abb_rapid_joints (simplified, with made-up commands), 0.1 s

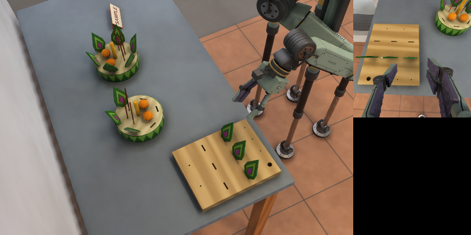R joints -119 70 55 134 89 91 -11, 515 293 904, 62 1 -79, 3 -100 1, 61. Torso joints 554. Base. Camera 933 844 1913, -17 -51 -84, -91 42 -7
MoveAbsJ [-119.1,70.2,55.3,134.4,88.6,90.8,-11.2], v10, fine, tool0;
g_MoveTo 60.8;
Set_torso [553.8];
Set_base [0.0,0.0,0.0];

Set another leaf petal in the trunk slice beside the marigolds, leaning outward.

MoveAbsJ [-119.3,68.1,57.6,134.0,91.1,90.6,-8.5], v150, fine, tool0;
Set_base [0.0,0.1,0.0];
